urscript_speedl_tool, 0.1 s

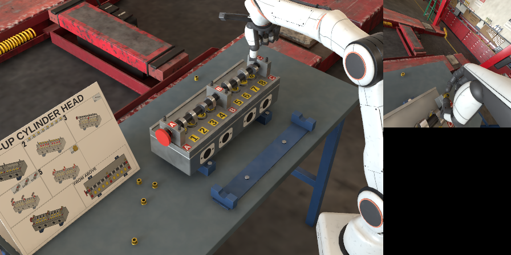R 203 992 1410, 0 100 0, 19 0 98, 7, tips 22 45 155, 28 84 158, 9 63 99, -14 58 88, -31 58 80. Base. Camera 1178, 0 68 73, 100 0 0

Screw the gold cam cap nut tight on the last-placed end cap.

speedl(in_tool([0.000, 0.000, 0.000, 0.00, 0.00, 0.00]), a=5)
rq_move(254)
set_thumb([-0.031, 0.023, 0.000])
set_index([0.026, -0.022, 0.001])
set_middle([0.000, 0.000, 0.000])
set_ring([0.000, 0.000, 0.000])
set_little([0.000, 0.000, 0.000])
set_base([0.000, 0.000, 0.00])
